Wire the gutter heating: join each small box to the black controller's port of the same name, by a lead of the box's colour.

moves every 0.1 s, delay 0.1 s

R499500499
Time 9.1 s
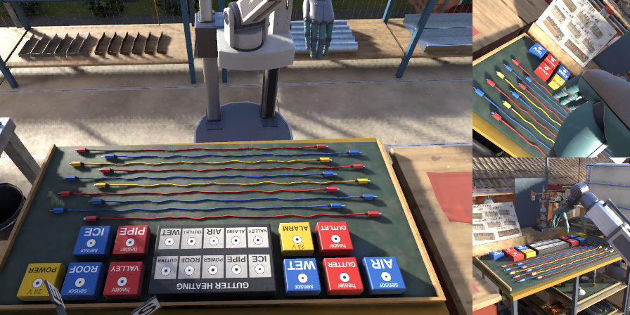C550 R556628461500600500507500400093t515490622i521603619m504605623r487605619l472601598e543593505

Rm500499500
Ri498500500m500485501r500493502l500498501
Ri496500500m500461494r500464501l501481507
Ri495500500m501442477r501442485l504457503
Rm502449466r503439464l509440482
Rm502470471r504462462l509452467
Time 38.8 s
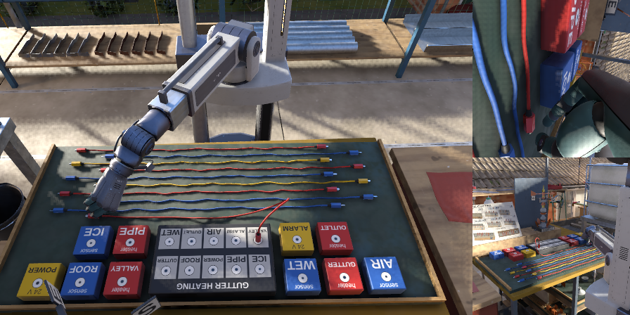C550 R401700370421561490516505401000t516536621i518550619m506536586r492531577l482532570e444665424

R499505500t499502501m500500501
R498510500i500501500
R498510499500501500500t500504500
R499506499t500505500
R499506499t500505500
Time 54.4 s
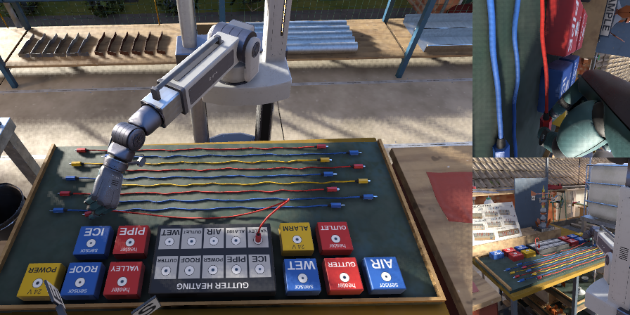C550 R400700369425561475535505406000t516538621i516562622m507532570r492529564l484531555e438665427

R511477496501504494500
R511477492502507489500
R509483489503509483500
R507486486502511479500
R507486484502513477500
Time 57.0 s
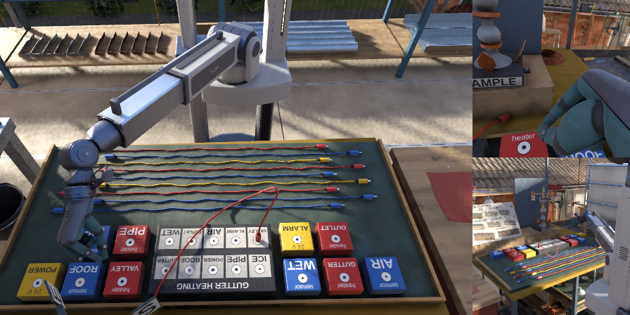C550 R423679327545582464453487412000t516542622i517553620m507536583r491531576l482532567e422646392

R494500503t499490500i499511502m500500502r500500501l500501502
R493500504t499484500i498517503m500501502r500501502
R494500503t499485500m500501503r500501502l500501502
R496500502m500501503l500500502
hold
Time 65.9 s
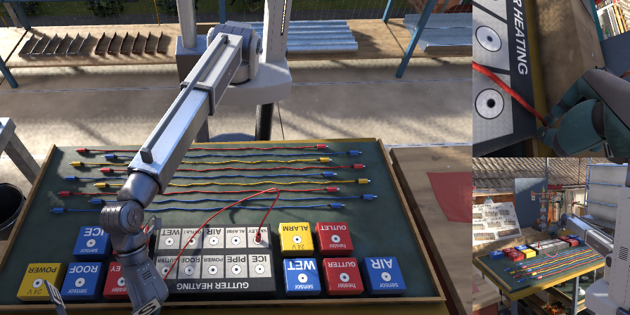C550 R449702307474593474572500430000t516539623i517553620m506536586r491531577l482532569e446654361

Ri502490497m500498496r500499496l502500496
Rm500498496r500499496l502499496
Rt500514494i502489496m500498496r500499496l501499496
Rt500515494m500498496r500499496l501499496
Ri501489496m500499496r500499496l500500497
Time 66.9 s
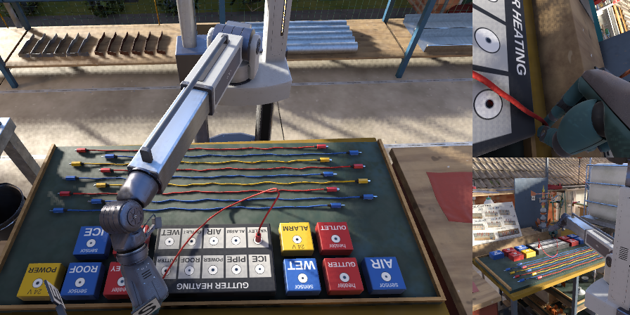C550 R449700307474593474572500430000t516540623i517552620m506534578r492528567l483530558e447652361

R500488502m500499496r500500497
R500488502t501519492i503485494m500499496
R499487503500501500500m500499496
R497486505500503500500m501499496
R496485508500505500500t501519491i503484493
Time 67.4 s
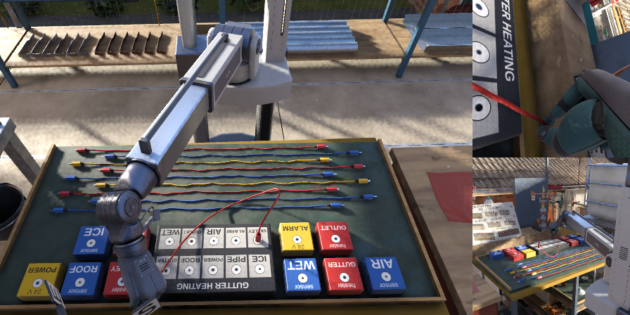C550 R449693309474593474571500429000t516541622i517552620m506533573r492528565l483531557e447646363

R496484509500506500500t501520491
R496483508500506500500i503483493m500500498
R496484508500506500500
R496484508500506500500t501521490i502482492
R496484508500505500500t501522490i503482492
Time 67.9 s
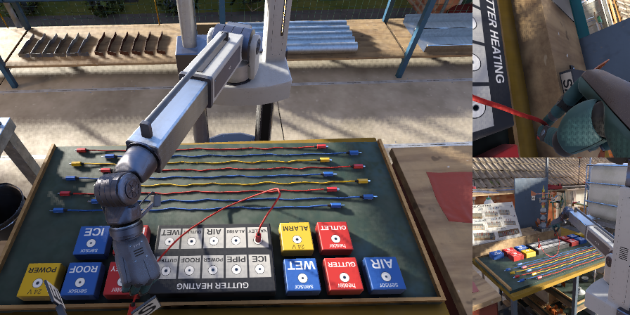C550 R447684314471593477562500422000t516541623i518552620m507533571r492528565l483531557e448638369

R497488506500504500500
R499494503i502481491
Rt502523489
Ri504480491
Rt502524489
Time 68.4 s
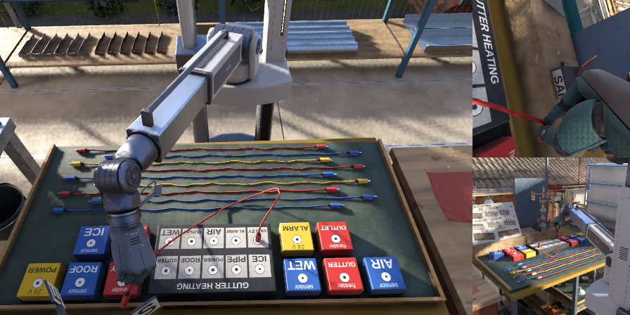C550 R446680316470593478559500419000t517541622i518552620m507533571r492528565l483531557e448636371

Ri503479490
Rt502524488
hold
hold
hold
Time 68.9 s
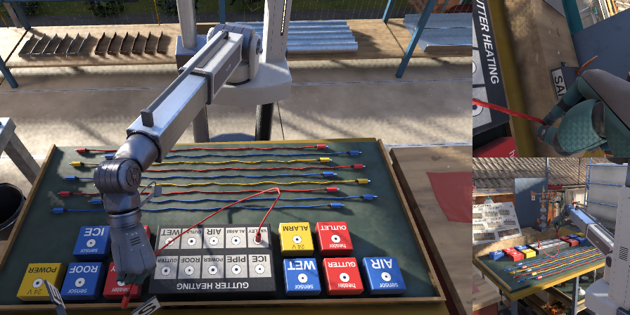C550 R446680316470593478559500419000t516541623i518553620m507533571r492528565l483531557e448636371

R491499512500503501500
R482498525500507501500
R479498530499508501500
R479499529500507501500
R479499528500507501500
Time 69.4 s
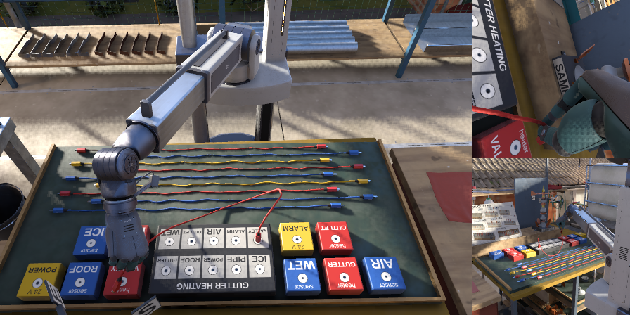C550 R438679326467592480551500414000t516541623i518553620m507533570r492528565l483531557e445636383

R479498528500508501500
R479498529500508501500
R480498529500507502500
R481500530500507502500
R483502530500508501500
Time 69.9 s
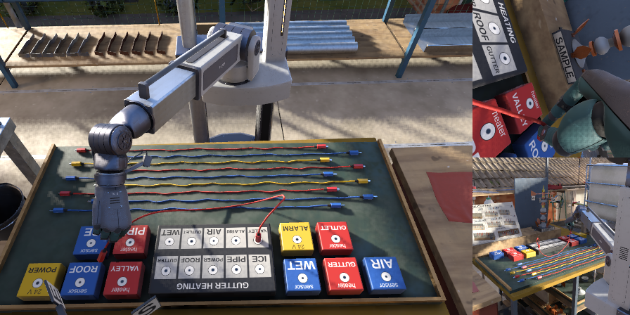C550 R426678343462591485539500408000t516541623i518553620m507533570r492528565l483531557e440636398

R483502531500508502500
R483502531500507502500
R483502530500507502500
R484503529500508502500
R489507525500507503500
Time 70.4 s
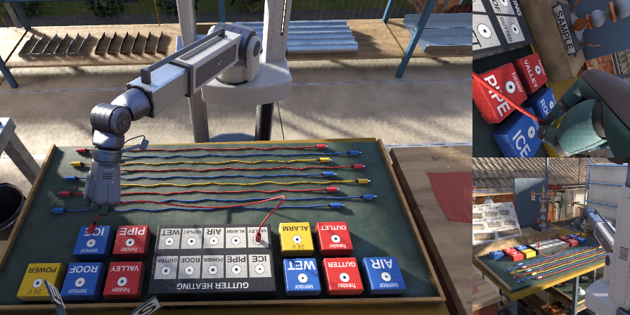C550 R417679360458590489525500403000t516541623i518553620m507533570r492528565l483531557e438638414

R492511520500505504500
R494513518499504505500
R495513516499504504500
R497515511500503503500
R499516504500501503500
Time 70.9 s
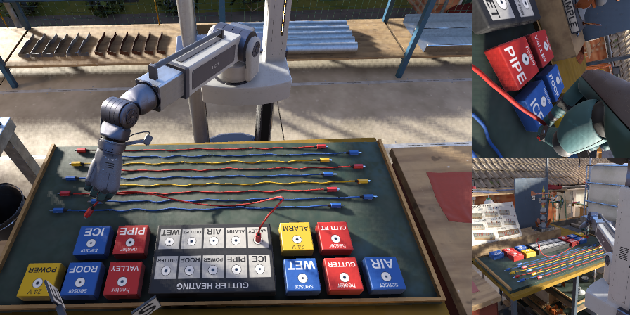C550 R412686371451587492516500401000t516541623i518553620m507533570r492528565l483531557e441645423

R501516501500500503500
R501515501500500502500
R500509501
R500503500
hold
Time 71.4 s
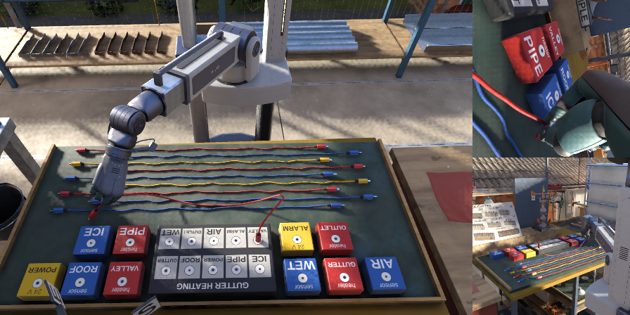C550 R412692372448585492516500401000t516541623i518553620m507533570r492528565l483531557e442650425

hold
hold
hold
R501501499
hold
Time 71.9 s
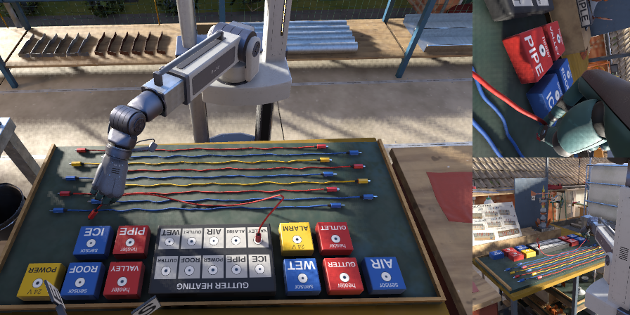C550 R412692372448585492516500401000t516541623i518553620m507533570r492528565l483531557e442650425

R500500499
hold
R500500499
hold
hold
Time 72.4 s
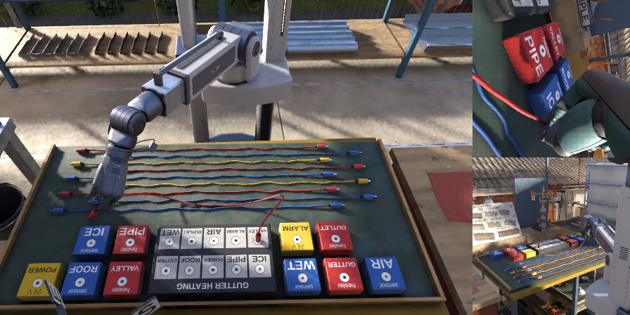C550 R412692372448585492516500401000t516541623i518553620m507533570r492528565l483531557e442650425

R502506499500500503500
R503512498500500505500
R504513498499500506500
R504513498499499506500
R504514499499499506500
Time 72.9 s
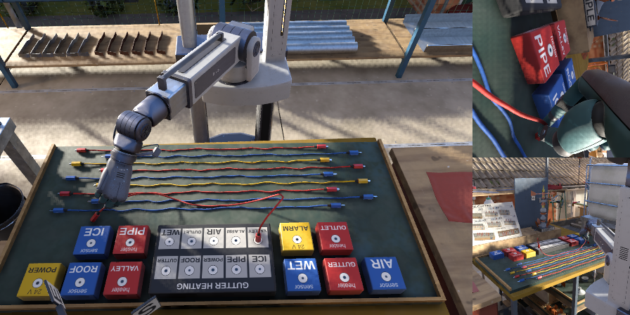C550 R413697372442581491516500401000t516541623i518553620m507533570r492528565l483531557e446656425

R504513499499499506500
R504514498499499505500
R503513498499500505500
R502508499500500503500
hold
